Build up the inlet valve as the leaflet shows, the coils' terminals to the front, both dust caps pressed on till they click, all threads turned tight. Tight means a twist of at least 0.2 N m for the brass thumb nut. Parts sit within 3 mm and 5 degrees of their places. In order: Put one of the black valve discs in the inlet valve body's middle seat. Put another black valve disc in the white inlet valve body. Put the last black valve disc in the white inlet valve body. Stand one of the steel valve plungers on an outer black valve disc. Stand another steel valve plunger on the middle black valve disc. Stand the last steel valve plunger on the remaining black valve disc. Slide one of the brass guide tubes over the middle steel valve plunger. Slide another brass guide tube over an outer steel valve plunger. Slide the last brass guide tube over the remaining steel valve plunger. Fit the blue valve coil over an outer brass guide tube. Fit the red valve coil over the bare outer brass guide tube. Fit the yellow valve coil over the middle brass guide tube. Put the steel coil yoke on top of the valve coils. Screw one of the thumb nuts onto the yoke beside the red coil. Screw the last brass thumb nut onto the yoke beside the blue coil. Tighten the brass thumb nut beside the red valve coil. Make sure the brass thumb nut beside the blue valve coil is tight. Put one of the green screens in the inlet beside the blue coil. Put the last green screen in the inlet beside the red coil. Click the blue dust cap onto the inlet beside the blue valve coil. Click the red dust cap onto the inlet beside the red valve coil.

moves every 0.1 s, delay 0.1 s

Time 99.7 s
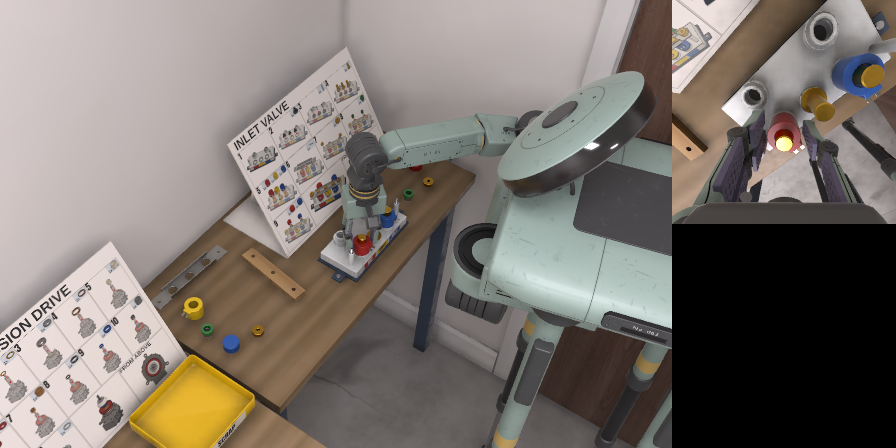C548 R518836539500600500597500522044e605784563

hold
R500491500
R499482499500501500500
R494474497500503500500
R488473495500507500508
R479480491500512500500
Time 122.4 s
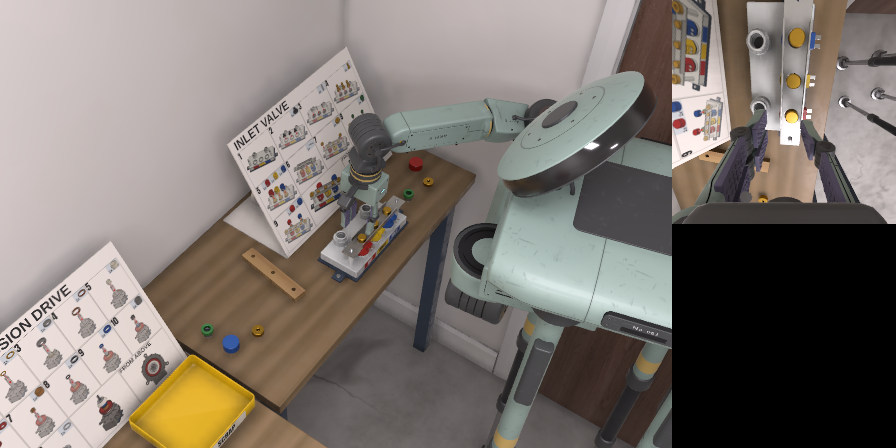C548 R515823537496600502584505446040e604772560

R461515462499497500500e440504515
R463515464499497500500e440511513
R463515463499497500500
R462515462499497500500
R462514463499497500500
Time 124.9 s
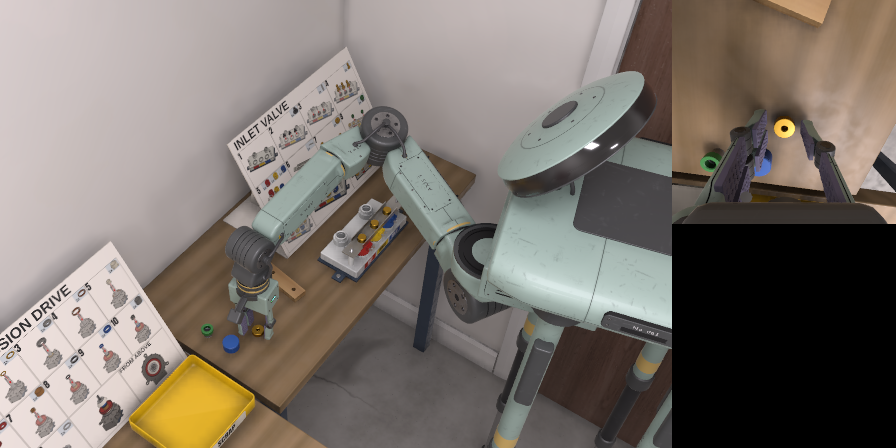C548 R465848488500600500591500458040e526775554

hold
hold
hold
hold
hold
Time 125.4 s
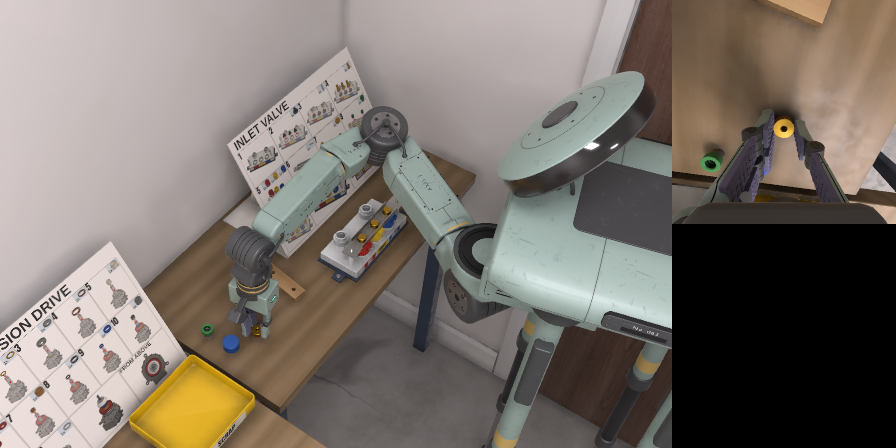C548 R465848488500600500591500458023e526775554

hold
hold
hold
hold
R501494501500498500500
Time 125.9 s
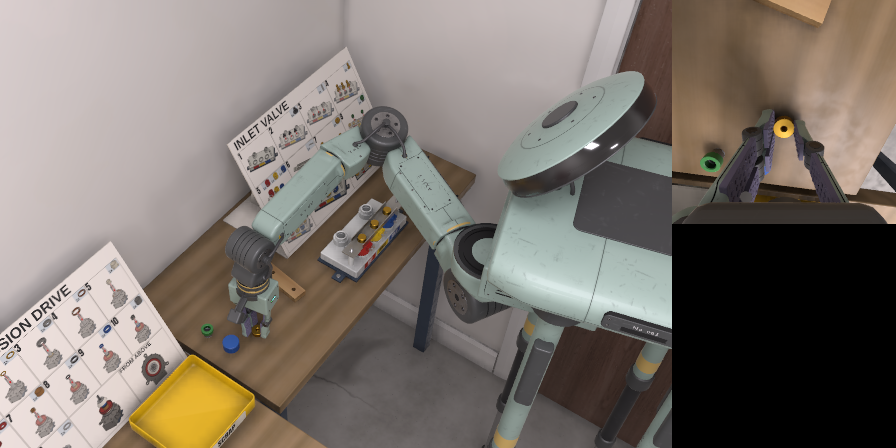C548 R465848488500600500591500458022e526775554

R503488503500495500500
R509487508500488500500
R516489514500480500500
R524489521500470500500
R530487526500462499500
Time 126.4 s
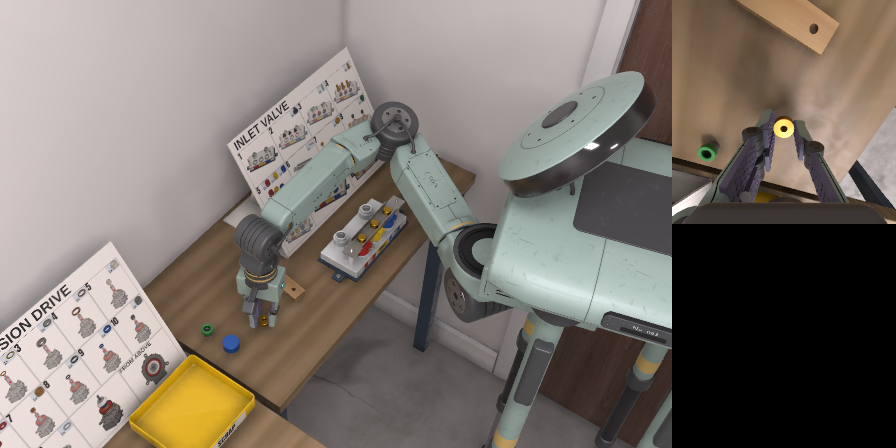C548 R469842492499600500598501478022e531774556

R533485529501457499500
R535485530501455499500
R536484531500453499500
R535484531500454499500
R536484531500453499500
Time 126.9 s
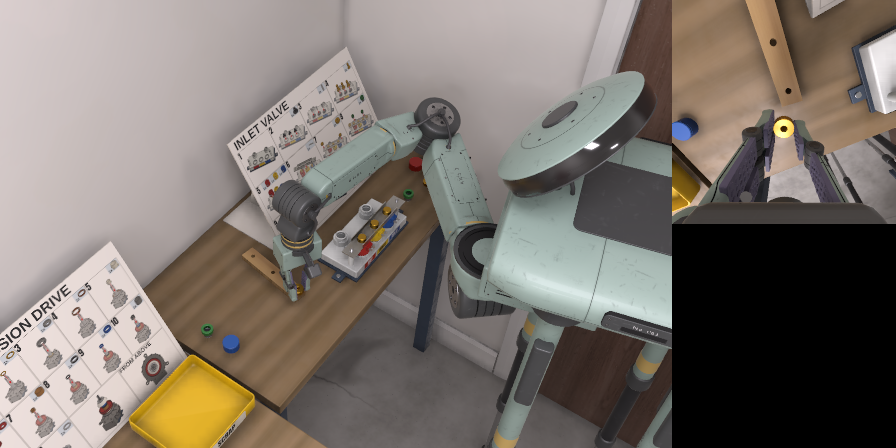C548 R487834507499600499584501554022e553779566

R536484532501453499500e549512508
R536484532501453499500e553497501
R536484531501454499500e554492497
R531486527500459499500e548491494
R526489523500465499500e540493493
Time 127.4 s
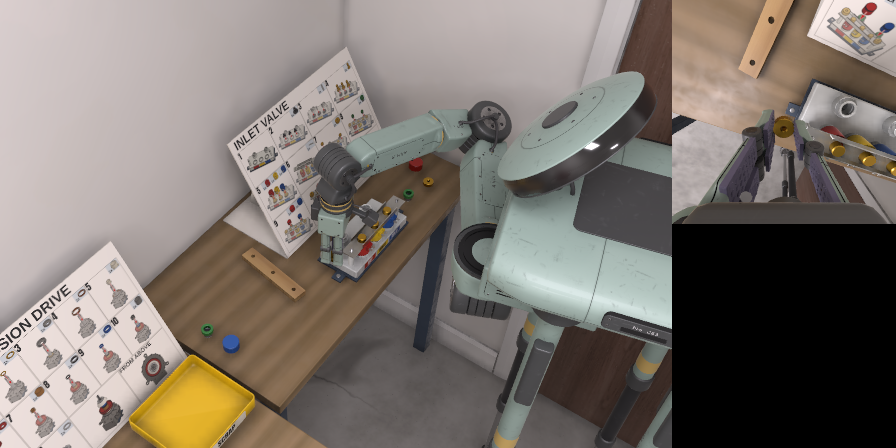C548 R505826523499600500518500598022e580783569

R520494517501474499500
R513498511501482500500
R506503505500491500500
R502506503
R500506501
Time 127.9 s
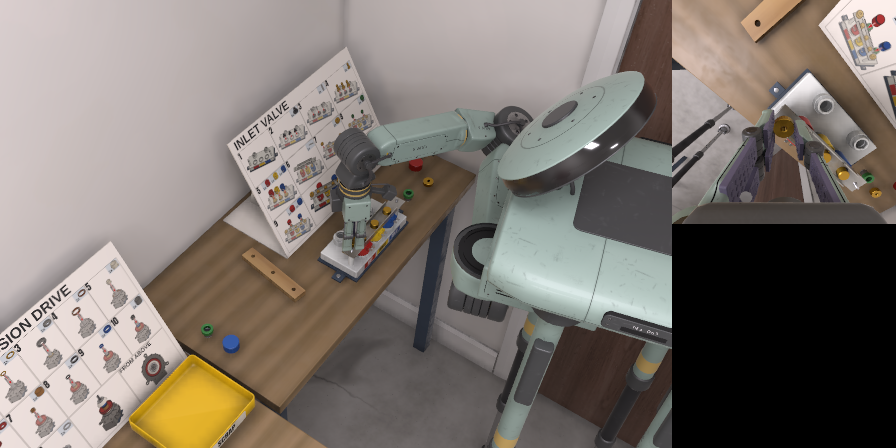C548 R513825530500600500483500599022e593785567

R500504500
hold
hold
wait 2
R501502499
R501503499
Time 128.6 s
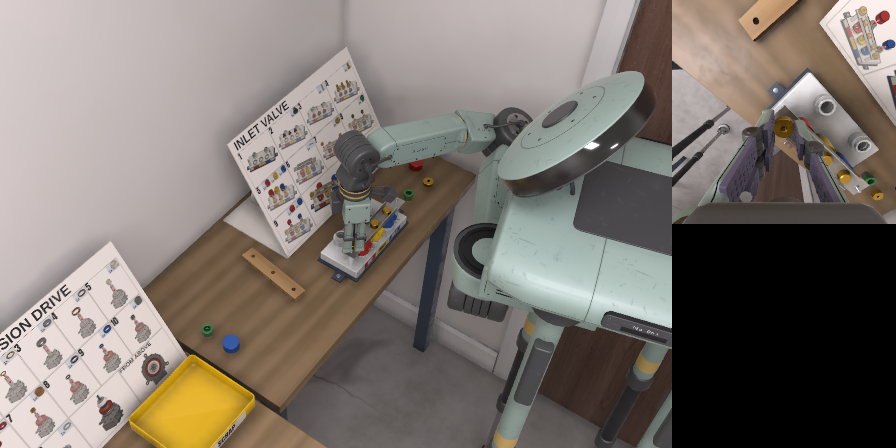C548 R513826530500600500484500599022e593786567

R501504500
R500505500
R500505500
R500504500
hold
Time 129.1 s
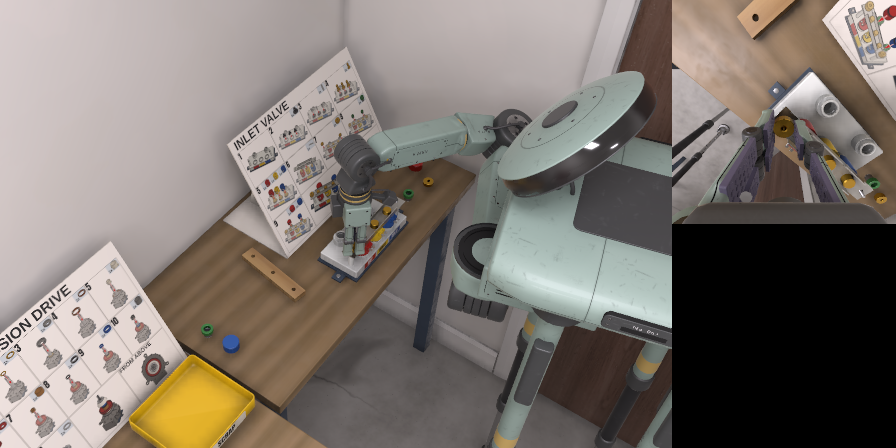C548 R513829530500600500484500599022e593787567

hold
R499501500500524500500
R499501500500549500500e505474492
R499501500500562500500
R499501500500561500500
R499501500500562500500e507467487
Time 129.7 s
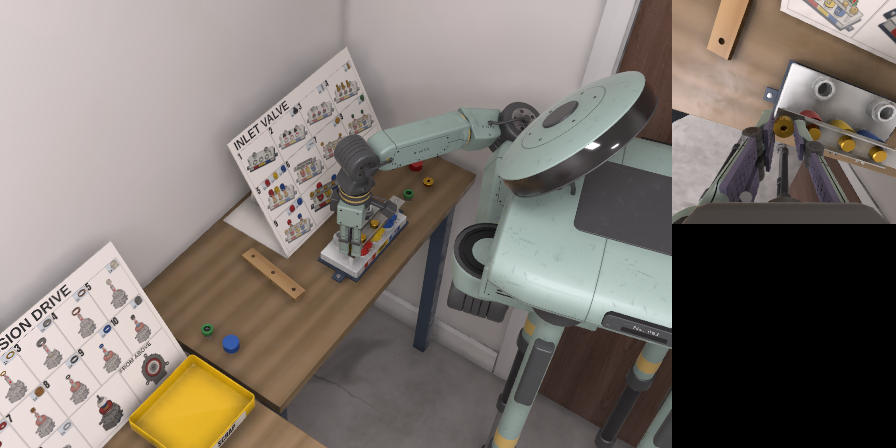C548 R513829529500600500537500593022e596779565

R499501500500562500500e504480492
R499501500500563500500e502489495
R499501501500561500500e500498499
R499501501500562500500e499503502
R499501501500563500500e500499500
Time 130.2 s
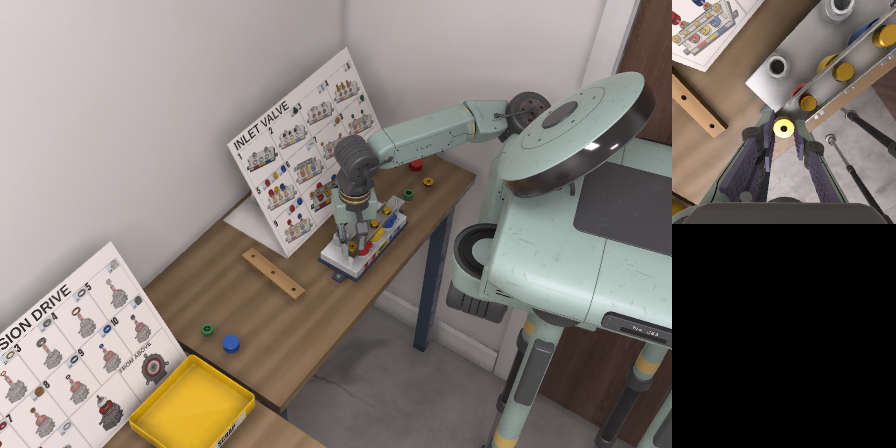C548 R513829529500600500600500509022e598770561

R499501500500562500500e500499500
R500501500500562500500e500502501
R500501500500561500500e501498499
R500501500500562500500e501499500
R500500500500561500500e500502501
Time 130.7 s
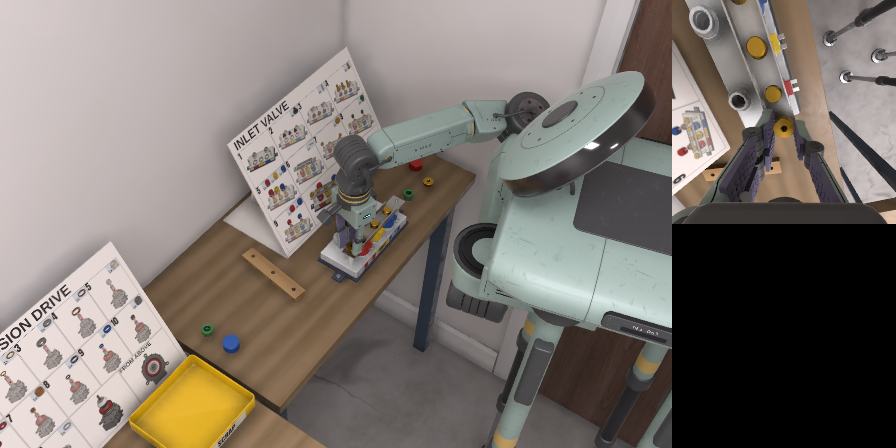C548 R513829529500600500552500414022e597770561

R500500500500563500500e500501501
R500500500500562500500e500503501
R500500500500562500500e501499499
R500500500500562500500e501498499
R500500500500562500500e499502501
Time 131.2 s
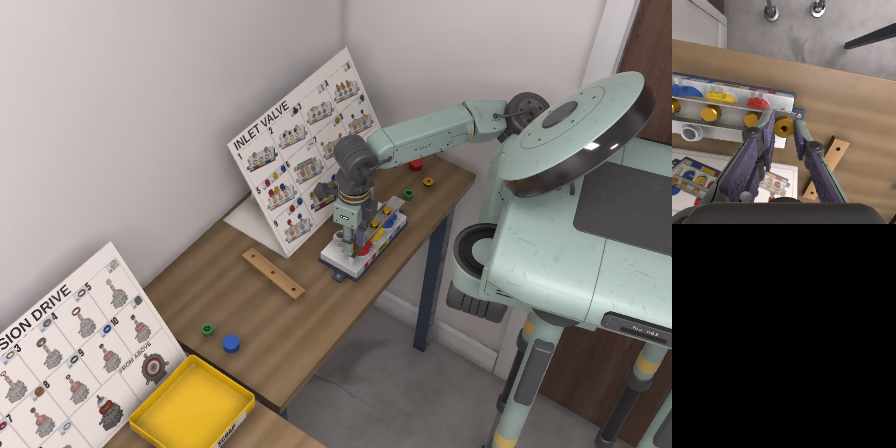C548 R513829530500600500447500415022e597770561

R500500500500561500500e499498499
R500500499500563500500e500498499
R500500499500563500500e499502501
R499500499500561500500e500497499
R499500499500562500500e502485493
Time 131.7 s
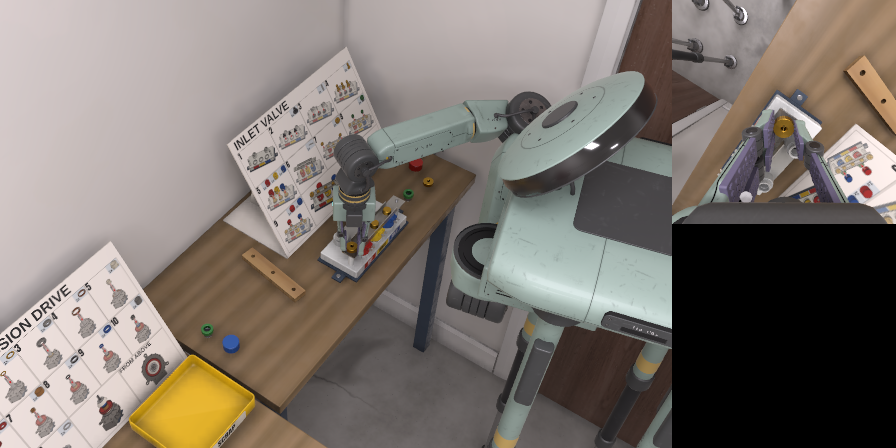C548 R513829530500600500400500509022e598770561

R499500500500558500500e501490495
R499500500500537500500
R499500500500515500500
Re500502502
hold
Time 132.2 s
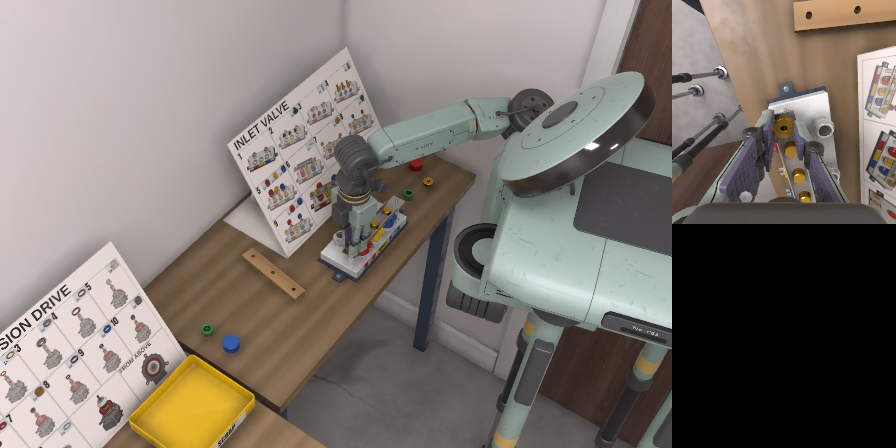C548 R513829530500600500436500577022e598766559

hold
R499500500500500500510
R499500500500500500509
hold
hold
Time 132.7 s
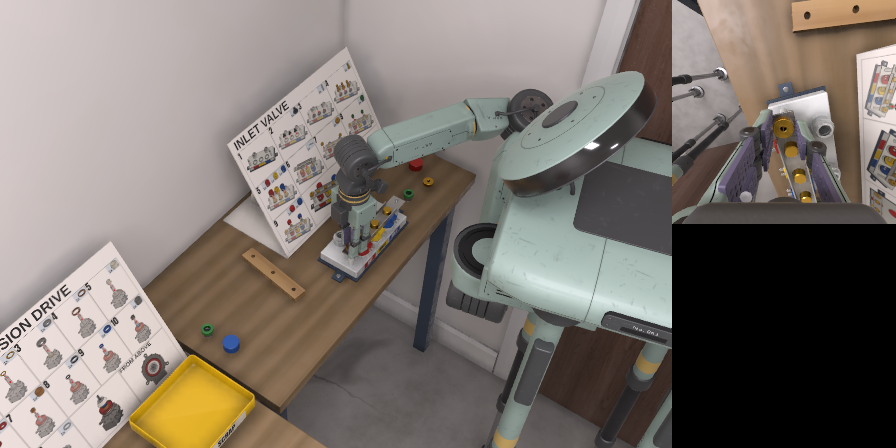C548 R513829530500600500436500577029e598767560

R500500500500495500500
R500499500500475500500
R500499500500452500500
R500499500500440500500
R500500500500439500500e491534513
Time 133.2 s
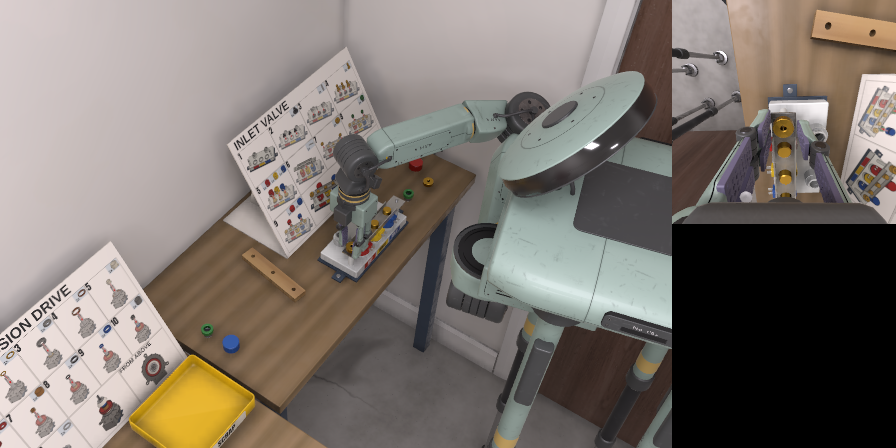C548 R513828530500600500414500551031e597772562

R500500499500438500500
R499501500500437500500e495514505
R500501500500436500500e501497499
R500500500500438500500e500497499
R500500499500437500500e499497499
